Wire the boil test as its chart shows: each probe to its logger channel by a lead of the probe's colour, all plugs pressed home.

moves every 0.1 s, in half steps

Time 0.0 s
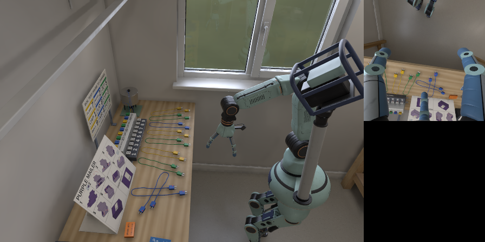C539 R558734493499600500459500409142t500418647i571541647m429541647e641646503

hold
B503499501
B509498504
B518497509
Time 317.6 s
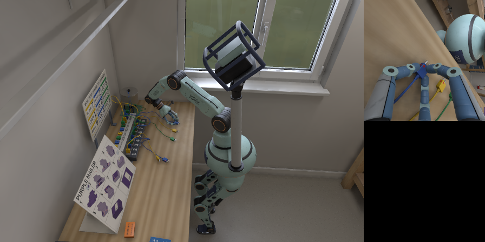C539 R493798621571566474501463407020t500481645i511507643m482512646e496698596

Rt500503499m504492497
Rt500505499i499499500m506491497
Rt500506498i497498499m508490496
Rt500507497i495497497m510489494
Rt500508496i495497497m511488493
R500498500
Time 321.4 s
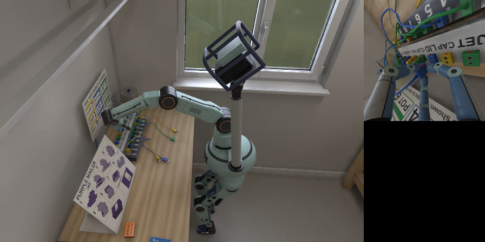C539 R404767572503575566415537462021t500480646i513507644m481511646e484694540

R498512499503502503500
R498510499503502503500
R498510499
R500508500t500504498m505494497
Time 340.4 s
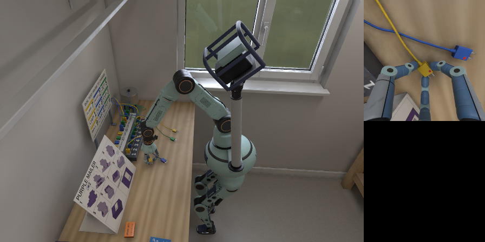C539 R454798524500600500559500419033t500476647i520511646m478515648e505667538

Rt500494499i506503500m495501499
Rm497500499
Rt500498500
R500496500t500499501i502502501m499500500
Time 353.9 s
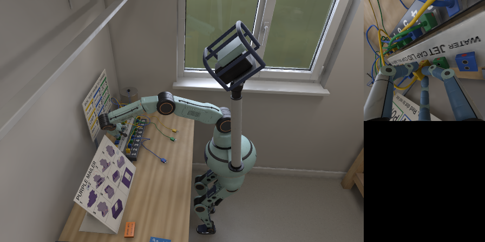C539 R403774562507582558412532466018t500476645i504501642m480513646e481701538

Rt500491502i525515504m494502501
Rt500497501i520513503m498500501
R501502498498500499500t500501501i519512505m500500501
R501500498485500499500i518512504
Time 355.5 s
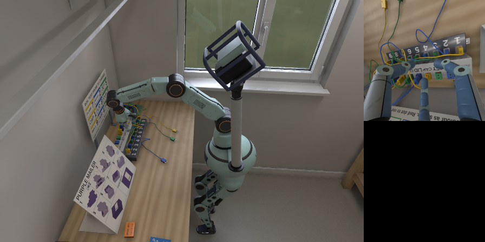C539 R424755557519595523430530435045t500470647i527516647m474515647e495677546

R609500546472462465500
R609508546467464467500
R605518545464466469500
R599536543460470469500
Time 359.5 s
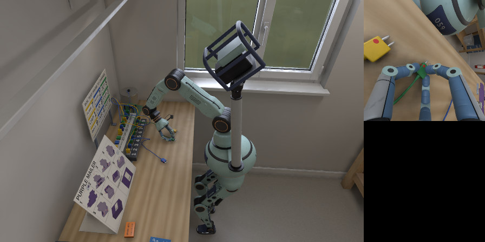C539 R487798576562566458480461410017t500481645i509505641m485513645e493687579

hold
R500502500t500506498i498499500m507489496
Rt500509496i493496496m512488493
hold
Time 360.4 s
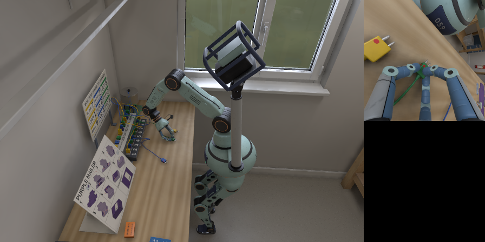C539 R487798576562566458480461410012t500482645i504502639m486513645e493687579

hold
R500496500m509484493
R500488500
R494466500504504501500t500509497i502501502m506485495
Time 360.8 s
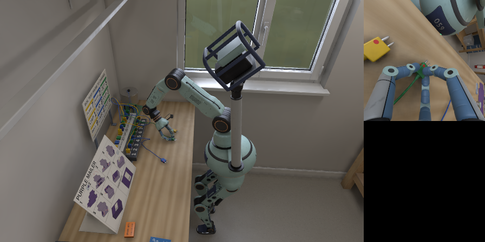C539 R487797576561567458480461410012t500481645i504502639m485512645e494686579

R485446499509512503500t500506498i507504504m501490498
R465432498523532508500t500505498i508505504m501492498
R442426497534552512500
R425422497540568514500
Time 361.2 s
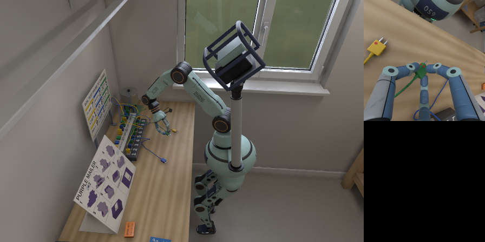C539 R477782576544579457456477413020t500480646i511506643m481510646e503674575

R417424497540580514500m505493497
R413424495533588514500i499500500m506493497
R411424495525586515500t500506498i498498499m508491496
R407426493521582514500t500508497i496497498m510490495
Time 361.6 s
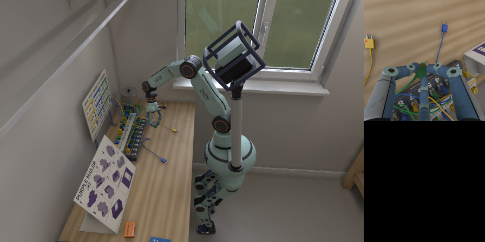C539 R457766574508591460414486451019t500480646i511506643m482510646e515661568

R405434486520570509500t500509496i495497497m511490493
R399450474530536500500t500511495i495497497m512489493
R395470460542500489500t500512495i495497497m513488492
R390484449558480484500
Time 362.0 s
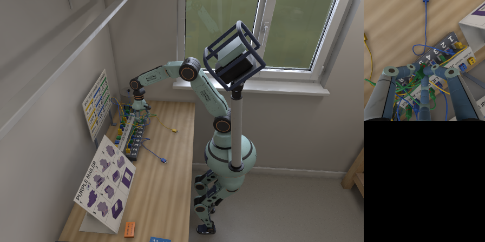C539 R436756569504599484406498466014t500481645i505503640m483511646e513661561

R391492443571474484500i498499499
R394496440579478491500m512486492
R399500442580486500500
R408516447569494507500
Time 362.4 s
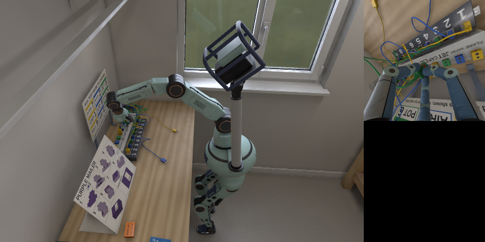C539 R413755558507592539411524461013t500481645i504502639m484512646e495677544

R422536456556498511500
R445552470538498507500m511485493
R469554485518498504500
R487542495
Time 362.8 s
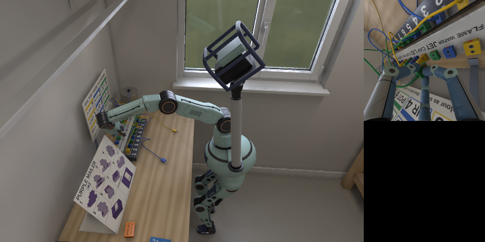C539 R403764552503581559410528467013t500481646i504502639m484512646e484696533

R498524499t501509496i502501502m508486494
Rt501506497i507504504m503490497
Rt501504498i508505505m502492498
hold
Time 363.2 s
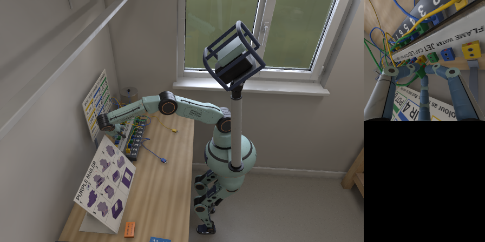C539 R403766552503581559410528467019t500480646i510506643m482511647e484697533

Ri503502501
hold
hold
R498504499501496498500
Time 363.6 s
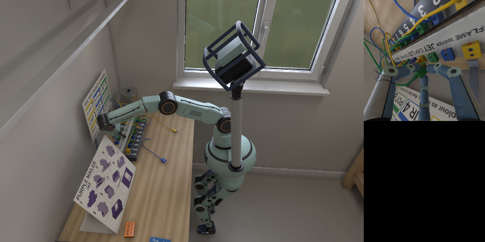C539 R403766552503581559410528466020t500480646i512507643m481510647e484697533

R498510499501492496500
R499512497499490496500
R501510496499492497500
R501508498
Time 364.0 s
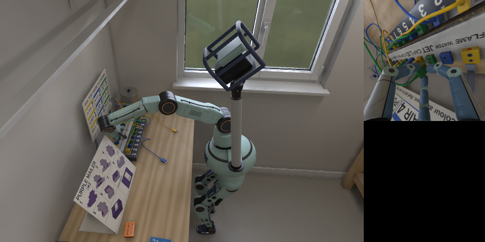C539 R403769552501581559413530461020t500480646i512507643m481510647e484697533

R500508500500498500500
R500506500
R500506500
Rm505494497
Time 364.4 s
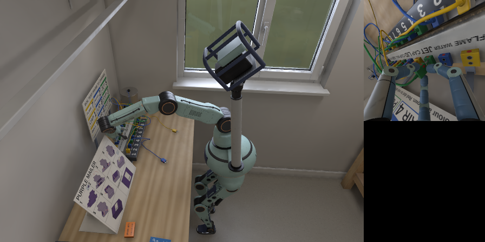C539 R402770552501581559413530461020t500480646i512507643m481510647e484697533

R500504500
R499504497496500501500
R499504497490500499500
R501504498485500499500
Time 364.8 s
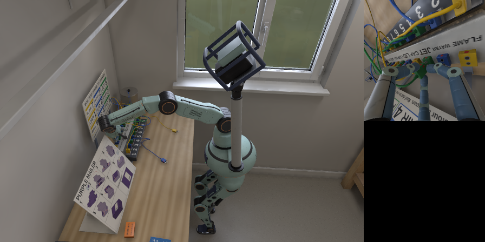C539 R402771551501583555413528459020t500480646i512507643m481510647e484697533

R501504498485500501500i499500500m507494496
R500502500489500501500t500507497i498499499m509493495
R498504499496500501500t500508497i496498498m511492495
Rt500509496i495497497m512492494
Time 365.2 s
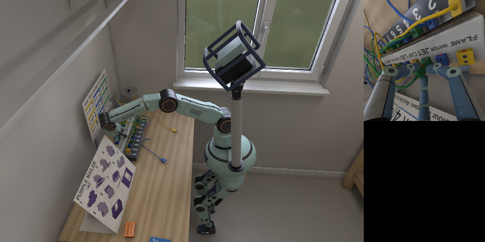C539 R402771551501587550413525458019t500480645i510506642m482510646e484695535

Rt500511495i495497497m513491493
Rt500512495i495497497m514490492
Rm514489492
R500506500t500514494i494497497m518486490
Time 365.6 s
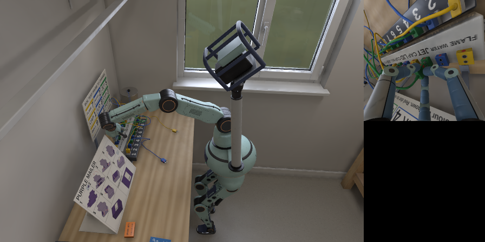C539 R402771551501587550413525458013t500482645i504503639m483511646e484695535

R500512500t500514493i495497497m518485489
R500518500m519485488
R500522500m518484488
R501524498
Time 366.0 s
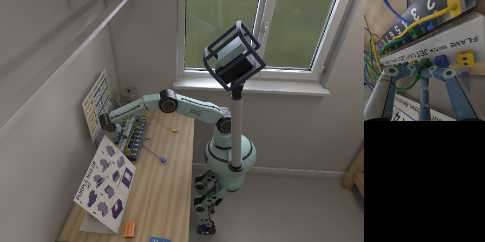C539 R402772551500586550413525458009t500482644i500500637m483512646e484695535

R500526500
R500524500
hold
Rt500514494m520488489
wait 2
R498510499
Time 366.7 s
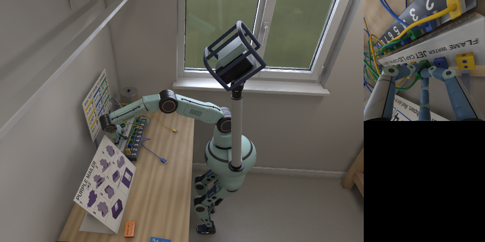C539 R403774551500586551413525458010t500482644i500500636m483511645e484696535

R498502499
R498498499
R498496499
hold
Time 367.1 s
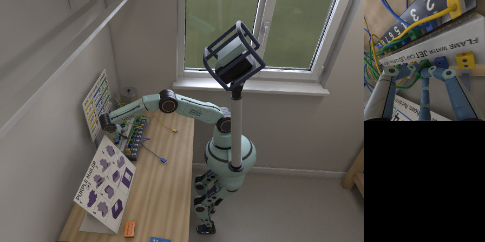C539 R403773551501587550413525458009t500482645i500500637m484512646e484696535

R498498499
Rm518485488
hold
Rt500512494i500500501m517485489
R498502499t500511495i502501501m515486490
R498506499t500508497m511490494
R498506499t500503499i501500500m504497498
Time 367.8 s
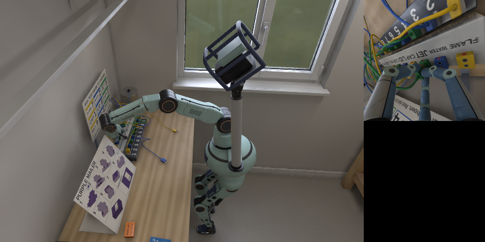C539 R403773551501587550413525458011t500482645i501501638m484512646e484696535

R498506499t500499500m499501500
Rt500497500i501501500m498502500
Rt500495500i503502500m496503500
Rt500493500i513508505m494502500
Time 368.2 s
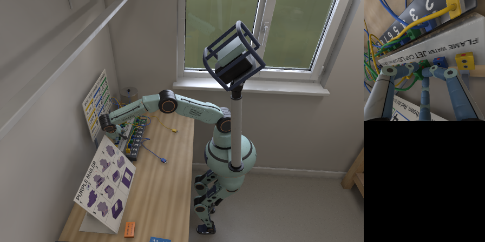C539 R402774551501587550413525458017t500478645i503502637m481515646e484696535

Rt500492501i516509507m496500500
Rt500496501i516509507
R500500500498500499500i512507505m499499501
R500494500485500501500i509505504
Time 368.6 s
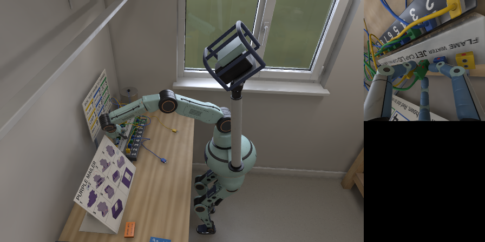C539 R402774551501587549413525457033t500472646i516509643m477514646e484696535

R500486500470500502500i510506504
R501478498461500501500i510506504m499500500
R501472492461500501500i505503501
R499472485476500502500i501500500
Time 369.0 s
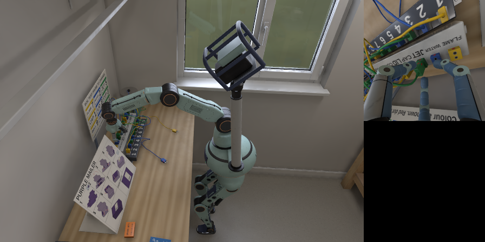C539 R402769549499597525413511452041t500472646i526515647m476514647e486689542

R500470477t500497500i500500499m498501500
R507454462498502499500m498501500
R519440452496504499500
R548442453492514493500
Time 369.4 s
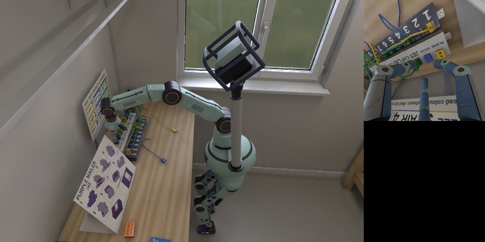C539 R405759540500598521412510454044t500470646i526515647m474515647e489685540

R578456464485526488500
R603476470479538482500
R619494475474548476500
R624506479474556472500
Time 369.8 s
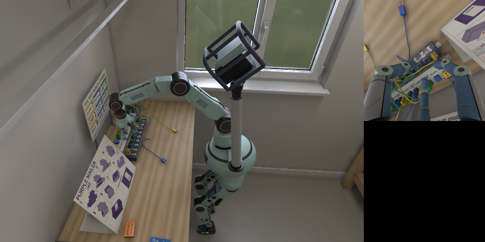C539 R429755534517599503403517480044t500470646i526515647m474515647e500672542

R618518482478558467500
R601548484480562461500
R582576488482564456500
R573596489484566448500
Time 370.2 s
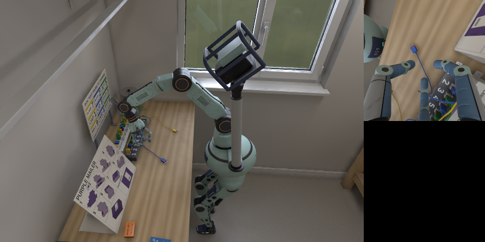C539 R450766529539589476412544519044t500470646i526515647m474515647e503669547

R571602491487564447500
R573594489490558450500
R573578489492550455500
R560552491496534469500
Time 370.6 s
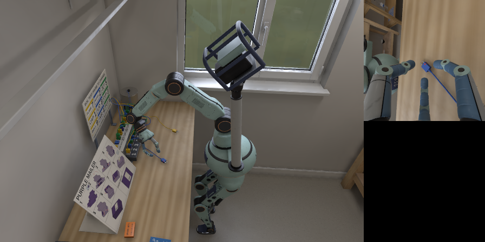C539 R466784527553570452446572545044t500470646i526515647m474515647e494679553

R540532495497518484500
R520514496498506493500
hold
R502500501500500500500
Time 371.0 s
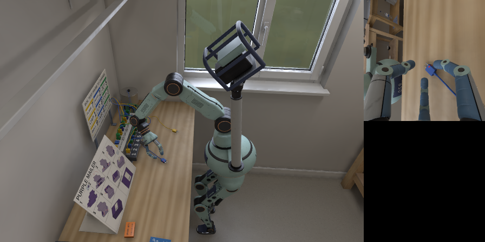C539 R469787526554567448452575546044t500470646i526515647m474515647e492680554

hold
hold
R506508500502496501500
R515518501502492501500
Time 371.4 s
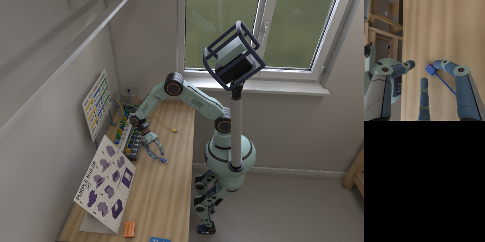C539 R471788526554567450451574546044t500470646i526515647m474515647e493680554

R521530501500488500500
R523536502500488500500
R515536499502492501500
R509530499502496501500
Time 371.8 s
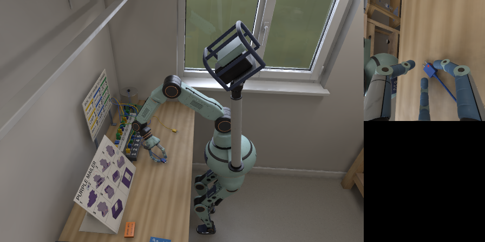C539 R474796526558567454448574543044t500470646i526515647m474515647e490683553

R504520499
R500512500t500504500i496497500m505497500
R497510501
R497508501t500504500i496499500
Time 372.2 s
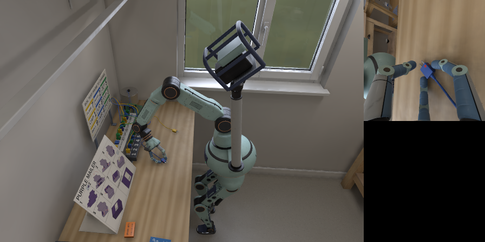C539 R474798526558568454448574543036t500473646i523511646m478511646e489686553

Rt500504500i497500500m503500500
Rt500503499i495500499m505499498
Rt500507498i490497497m510496496
R500502500t500511496i484494494m516493493
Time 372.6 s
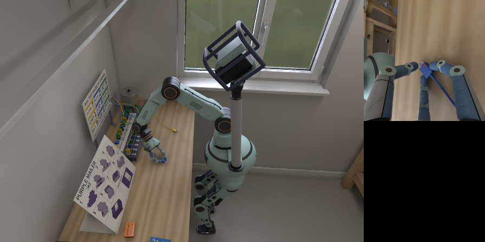C539 R474798526558568454448574543025t500478645i519509645m482509645e488686553

Rt500511496i485493493m515492493
Rt500499502i502504502m497504502
Rt500497504
R499500502t500497504
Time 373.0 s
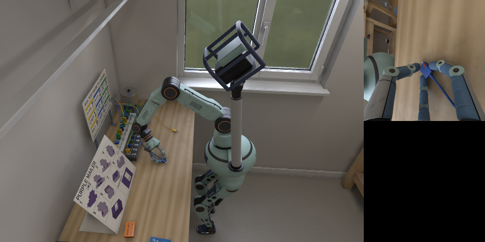C539 R474798526558568454448574543025t500481646i519509646m481509646e488686553

Rt500502502
Rt500505500
R498502499t500505500
Rt500506500
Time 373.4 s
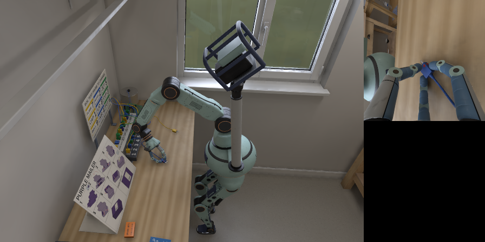C539 R474798526558568454448574543022t500486647i519509646m480510646e488686553

Rt500505500
Rt500505500
Rt500506500
Rt500505500
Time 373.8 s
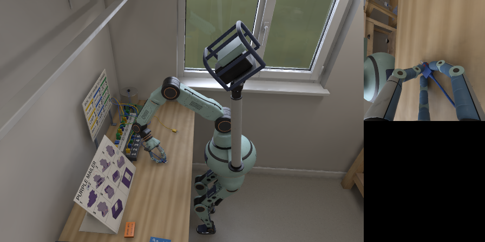C539 R474798526558568454448574543018t500493647i519509646m480510646e488686553

Rt500502498i497500499m503500499
Rt500504496i492498497m507498497
Rt500503497
Rt500504498i492497497m508497497
Rt500504499i491497497m509496497
Rt500505498i490496496m510496496
Ri489496496m511496496
Rt500506497i488495495m512495495
Ri487495494m513495494
Rt500507496i486494493m514494493
Rt500508496i485494493m515493493
Rt500508495i484493492m516493492
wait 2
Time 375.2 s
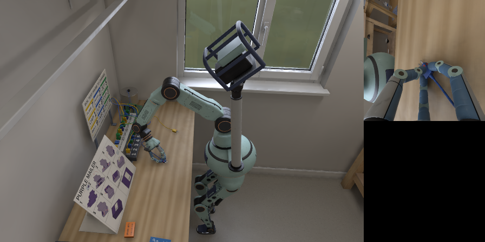C539 R474799526558568454448574543012t500496644i517507645m482508645e488686553

R500496500t500507496
R500486500
R498468499499494502500
R494454498497486508500t500506497i483494492m517494492
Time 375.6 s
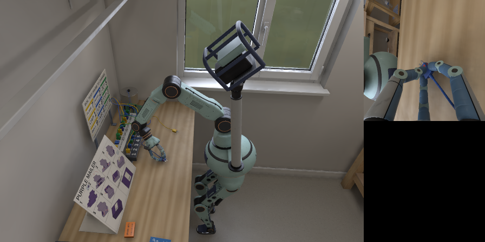C539 R474794526558568456445573541011t500497644i517507645m482508645e490684552

R483448494495466520500
R474448491494444530500
R469452487492428535500
R465456486491420537500i483494491
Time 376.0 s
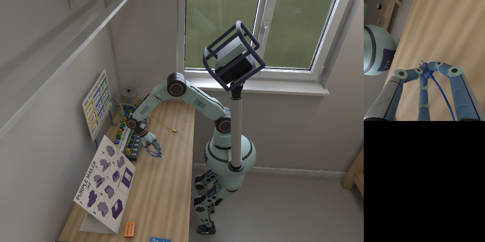C539 R469784525557578473422561514011t500497644i517507646m482508645e496676546

R460456486492414535500
R460456486493412532500t500505497
R461456484495408528500
R461456484498410525500
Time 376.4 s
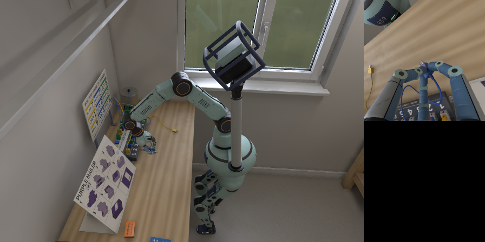C539 R459774523541591507423539449011t500497644i517507645m482508645e502670538

R460454486502410520500
R458454486505408516500i483495491
R458454486509408511500t500505498
R456452487510408508500
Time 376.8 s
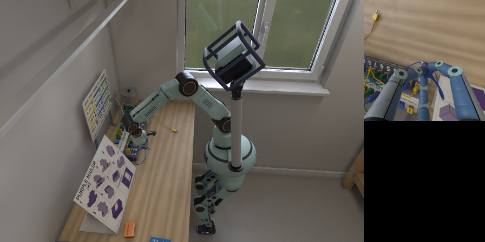C539 R449764520517593531470535412011t500497645i517507645m482508645e508666531

R448456491507422505500
R437462499497442501500i482495491m518494491
R413472512475476498500
R391482528453506496500
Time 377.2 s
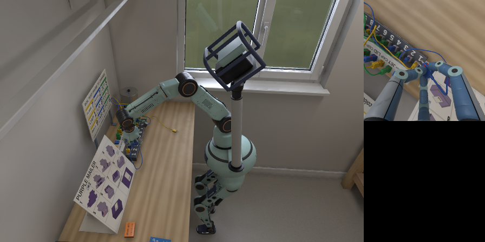C539 R433756521507596525499525403011t500497645i517507645m482508645e507667531

R379490539437520497500
R377496542432520502500
R388512544437516506500
R406530539447510507500
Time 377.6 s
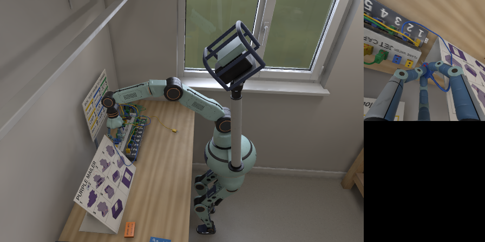C539 R409757528507598480488481403011t500497645i517507645m482508645e491682544

R435546530465506505500
R461554520482504502500
R484540509
R495522502t500504498
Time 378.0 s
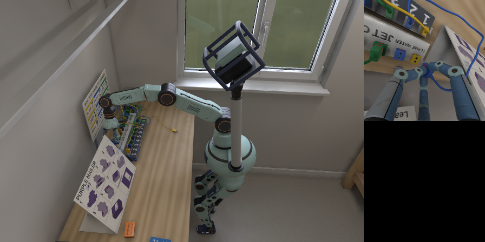C539 R401765531506595468487469406011t500497645i517507645m482508645e483694550

R500510500
Rm519494491
R500500500
hold
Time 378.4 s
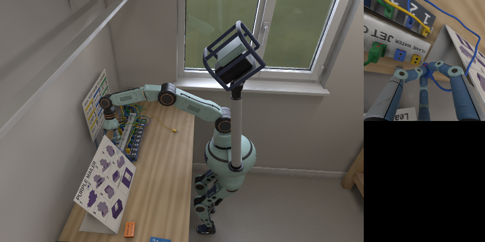C539 R401766532505595468486469406011t500497645i517507645m482508645e483694550

hold
R501504504499498504500i481495491
R499508508499494508500
R499508510499492508500i481496490
